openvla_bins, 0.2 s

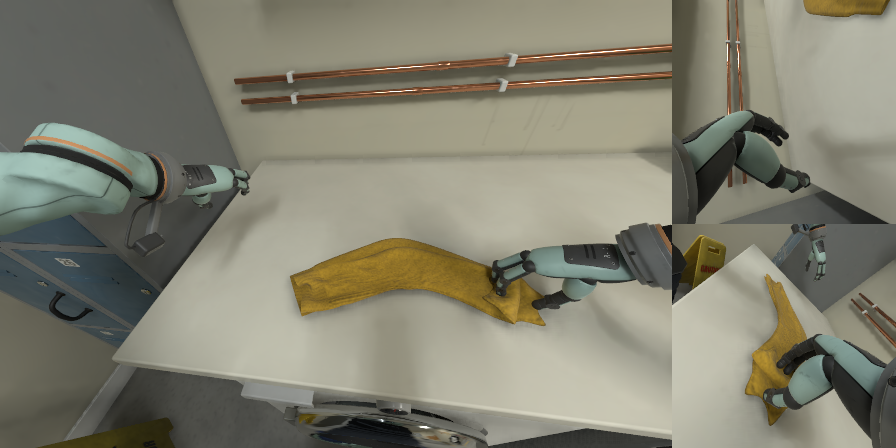R 264 102 320, -1 70 71, -85 -38 36, 32, tips 13 17 105, 18 61 106, 4 62 105. L -205 -51 417, -24 19 95, -83 47 -30, 52, tips 13 -7 105, 18 -72 106, 3 -71 105. Base. Head 15 24. Camera 330, -8 -74 -67

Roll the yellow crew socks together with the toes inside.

128 129 129 128 128 128 101 128 128 128 128 128 128 128 128 128 128 128 128 128 128 128 166 128 128 128 128 128 128 128 128 128 128 128 128 128 128
